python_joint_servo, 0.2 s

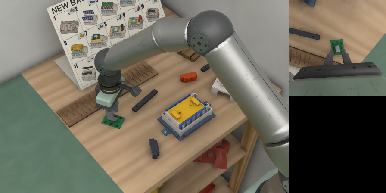R joints -7 46 10 89 -10 46 -9, 603 143 45, 0 0 -100, -49 87 0, 27. Torso joints 525. Base. Camera -104 582 1065, 51 -41 -75, -63 -78 0
arm.servo_j([-0.130, 0.805, 0.171, 1.552, -0.167, 0.797, -0.149])
arm.gripper.move(0.027)
torso.move(0.525)
base.move(0.000, 0.000, 0.000)

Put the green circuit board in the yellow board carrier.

arm.servo_j([-0.133, 0.834, 0.166, 1.552, -0.171, 0.770, -0.147])
